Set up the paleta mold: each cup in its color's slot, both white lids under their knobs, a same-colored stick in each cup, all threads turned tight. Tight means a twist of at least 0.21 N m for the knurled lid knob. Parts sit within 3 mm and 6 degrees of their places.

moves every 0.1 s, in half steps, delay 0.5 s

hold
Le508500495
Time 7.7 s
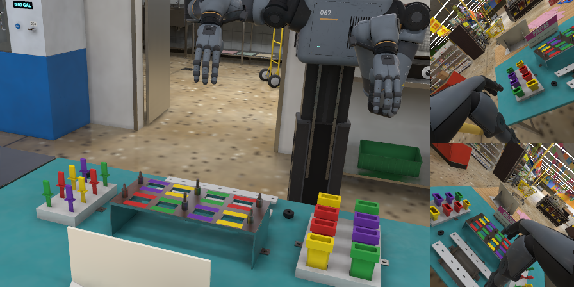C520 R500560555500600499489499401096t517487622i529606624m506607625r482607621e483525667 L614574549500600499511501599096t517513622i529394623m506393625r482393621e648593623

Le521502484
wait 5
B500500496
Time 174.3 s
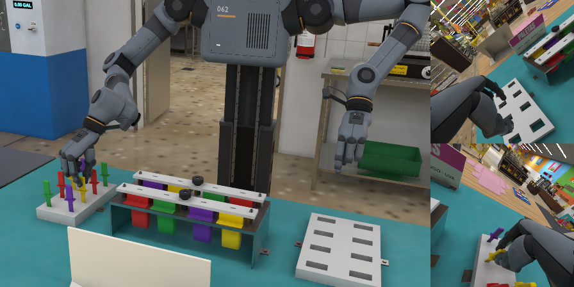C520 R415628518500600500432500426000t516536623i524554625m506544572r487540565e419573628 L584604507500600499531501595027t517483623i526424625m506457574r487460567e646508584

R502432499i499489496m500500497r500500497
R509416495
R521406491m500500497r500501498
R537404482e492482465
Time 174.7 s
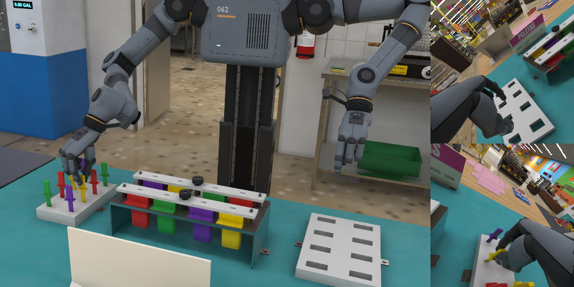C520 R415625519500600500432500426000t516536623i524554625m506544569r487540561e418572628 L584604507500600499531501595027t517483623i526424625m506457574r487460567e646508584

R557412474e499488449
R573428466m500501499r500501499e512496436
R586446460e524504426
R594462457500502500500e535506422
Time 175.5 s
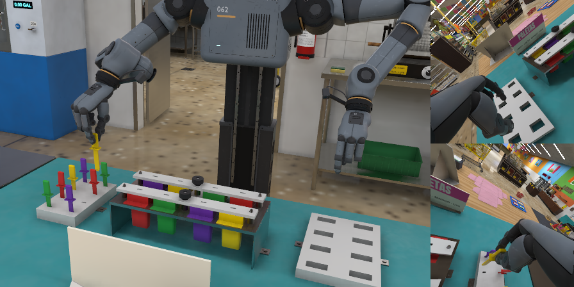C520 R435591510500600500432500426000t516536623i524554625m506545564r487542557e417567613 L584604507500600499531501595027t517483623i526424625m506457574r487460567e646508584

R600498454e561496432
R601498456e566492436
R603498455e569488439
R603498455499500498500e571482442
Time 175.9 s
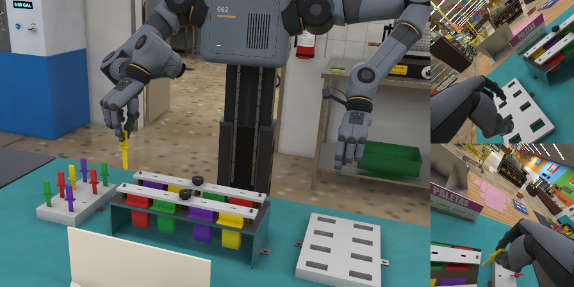C520 R453588502500600500432500427000t516536623i524554625m506545564r487542557e427568597 L584604507500600499531501595027t517483623i526424625m506457574r487460567e646508584

R600498454
R598498456
R597502457e572462452
R595504458e566452454
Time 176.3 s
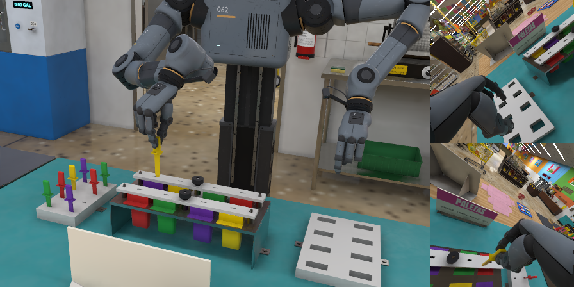C520 R478588491500600500432500427000t516536623i524554625m506545564r487542557e441566583 L584604507500600499531501595027t517483623i526424625m506457574r487460567e646508584

R588508462e572458462
R574518468499500498500e573470476
R558524473
R533526483
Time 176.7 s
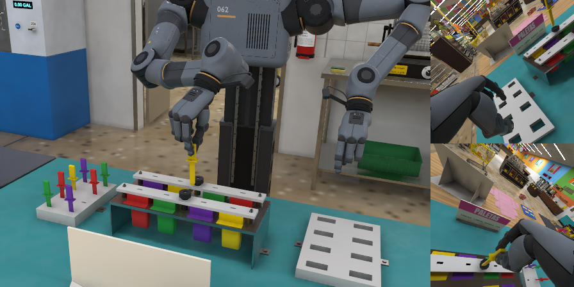C520 R497588483500600500432500427000t516536623i524554625m506545564r487542557e458560571 L584604507500600499531501595027t517483623i526424625m506457574r487460567e646508584

R512524495
R500516500
Rt504510497r500501499
hold
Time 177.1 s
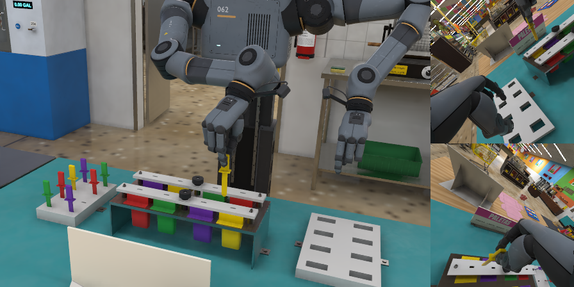C520 R513591476500600500432500427000t516536623i524554625m506545564r487542557e473552566 L584603506500600499531501595027t517483623i526424625m506457574r487460567e646508584

hold
hold
R501500502497502500500
R502502506496504501500
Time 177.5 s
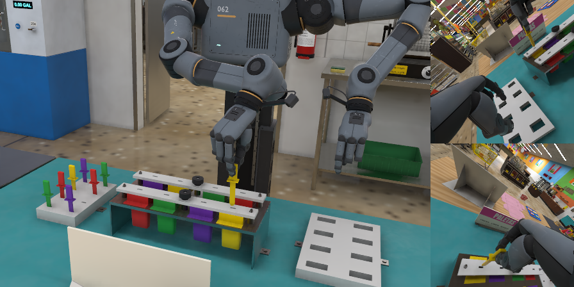C520 R515595475500600500432500427000t516536623i524554625m506545564r486542557e475553566 L584604507500600499531501595027t517483623i526424625m506457574r487460567e646508584

R503504510491506502500
R505504512491508502500
R505504509493506501500
R505506506496504501500
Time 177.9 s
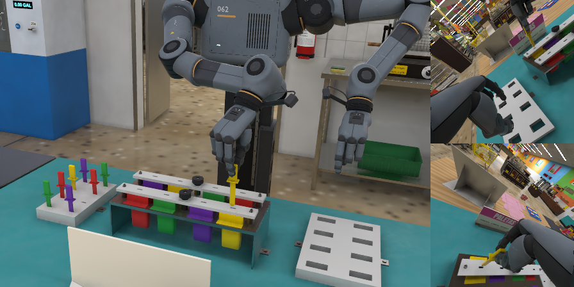C520 R515595475500600499431499427000t517536623i524554625m506545564r486543556e475553566 L584604507500600499531501595027t517483623i526424625m506457574r487460567e646508584

R501510504
R500510503498502501500
R500508500
hold
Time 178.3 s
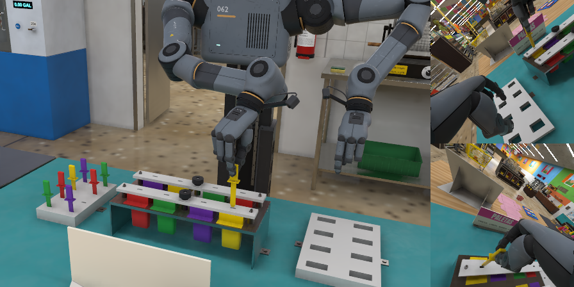C520 R516595477499600493428494431000t517536623i524554625m506545564r486543556e475555567 L584604507500600499531501595027t517483623i526424625m506457574r487460567e646508584

hold
hold
R498510501
R498524501
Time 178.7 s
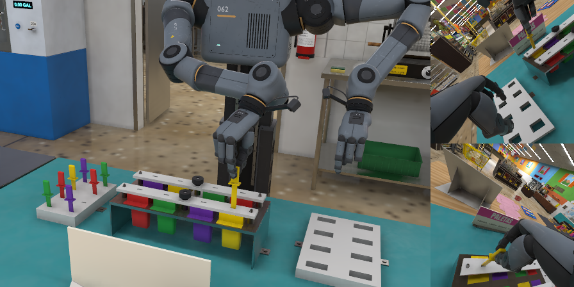C520 R516597477498600492427493432000t517536623i524554625m506545564r486543556e475556568 L584604507500600499531501595027t517483623i526424625m506457574r487460567e646508584

R500538500
R500544500500498500500e498502501
R500546503500496500500e490500498
R500544503500494500500e490504500
R500534503502494499500
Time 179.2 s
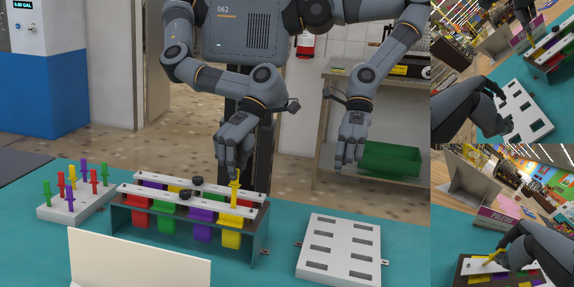C520 R516600477498600492427493432000t517536623i524554625m506545564r486543556e476557568 L584604507500600499531501595027t517483623i526424625m506457574r487460567e646508584

R498522501
R500512500499498498500
R501504502
hold
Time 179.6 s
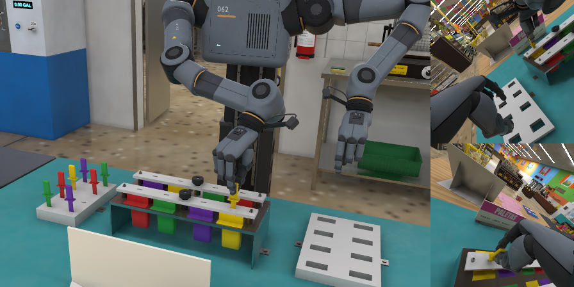C520 R516609477498600492429493430000t517536623i524554625m506545564r486543556e475558569 L584604507500600499531501595027t517483623i526424625m506457574r487460567e646508584

hold
Rt502508498i499492497
Rt501503499i500497499
Rt500499500i500501500
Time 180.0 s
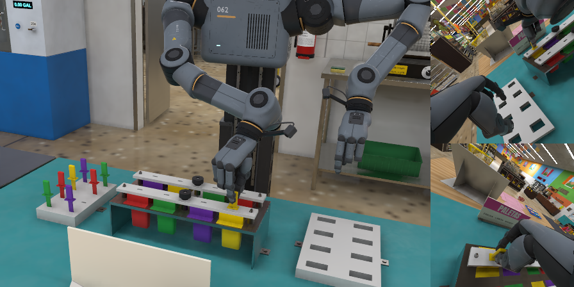C520 R516612477499600491430493429000t517536623i524554625m506545564r486543556e475559569 L584603507500600499531501595027t517483623i526424625m506457574r487460567e646508584

Rt500499500i500501500
Rt500498500i500502500
Rt500497500i500502500
Rt501494500i501507500m500500502r500499502
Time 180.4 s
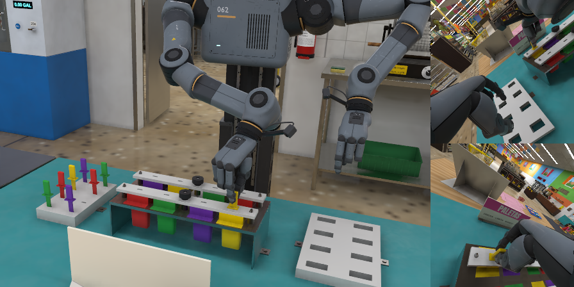C520 R516612477499600491430493429000t517536623i524554625m506545564r486543556e474559569 L584604507500600499531501595027t517483623i526424625m506457574r487460567e646508584

Rt501494500i501508500m500499505r500498506
Rt500497500m500500506r500497506
Ri500502500m500500506r500498506
Rm500500506r500500505
